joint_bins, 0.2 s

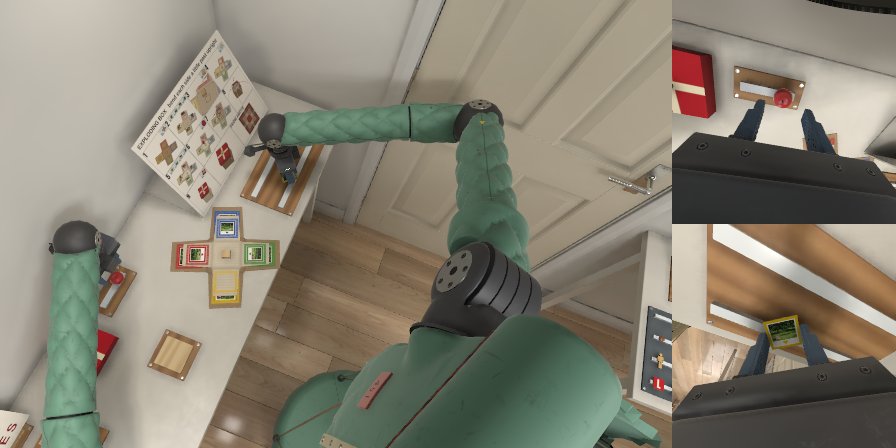R joints 19 66 -41 103 64 -88 -18, 587 -538 841, -18 -7 -98, 72 -69 -9, 43. L joints 50 15 -62 82 49 -97 62, 807 -40 889, 0 0 -100, 14 -99 0, 52. Torso joints 849. Base. Camera 270 60 2076, 9 -39 -92, -87 -48 12

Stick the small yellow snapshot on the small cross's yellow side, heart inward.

132 128 122 150 110 127 116 93 128 128 128 128 128 128 128 120 128 128 128 128
